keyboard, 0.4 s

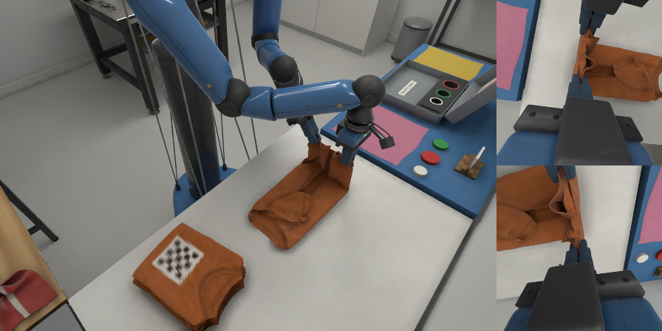R 277 616 568, 4 100 0, 70 -3 71, 7. L 195 613 650, 46 79 -42, -70 3 -71, 4. Base. Camera 738, 0 75 66, 100 0 0

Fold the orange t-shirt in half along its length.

L> x4 B 0 -99 0.0
